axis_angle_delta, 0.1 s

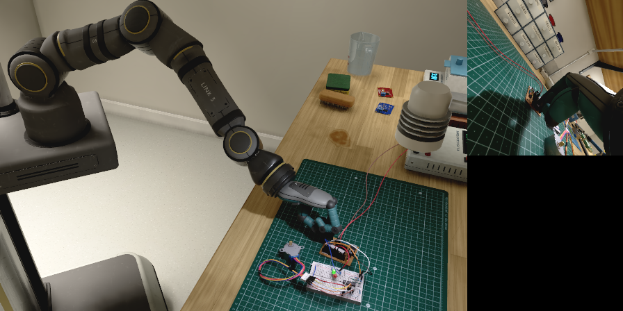R 461 -538 24, 12 -50 -86, 53 -70 48, 0, tips 18 37 68, 14 40 105, 5 37 63. Camera 117 -951 559, 31 76 -58, 93 -38 0

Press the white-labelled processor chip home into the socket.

position: 0.1 0.1 0.2; rotation: -0.79 -0.61 -0.06 2.0; thumb: 0.0 0.0 0.0; index: 0.0 0.0 0.0; middle: 0.0 0.0 0.0
